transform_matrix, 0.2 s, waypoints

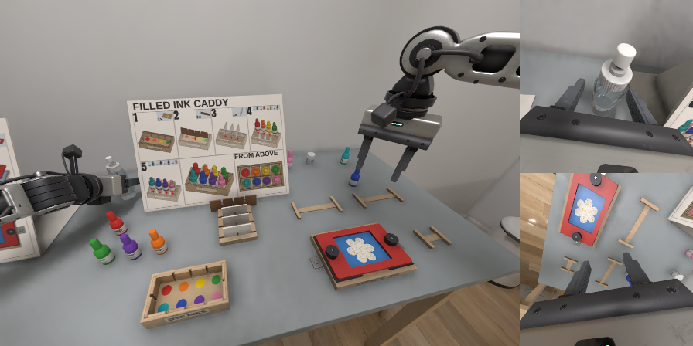R 430 -290 171, 0 0 -100, 70 71 0, 58. L 601 351 54, 85 -2 -52, -2 -100 0, 74. Base. Head -6 35. Camera 127 -9 395, 81 -8 -58, -10 -100 0
right matrix: -0.710 0.705 0.002 0.430 0.705 0.710 0.001 -0.290 -0.001 0.002 -1.000 0.171; gripper: 0.058
left matrix: 0.521 -0.024 0.853 0.601 -0.016 -1.000 -0.018 0.351 0.853 -0.005 -0.521 0.054; gripper: 0.074
base: 0.000 0.000 0.000
head: -0.098 0.619

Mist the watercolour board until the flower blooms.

left matrix: 0.520 -0.023 0.854 0.606 -0.016 -1.000 -0.017 0.351 0.854 -0.005 -0.521 0.051
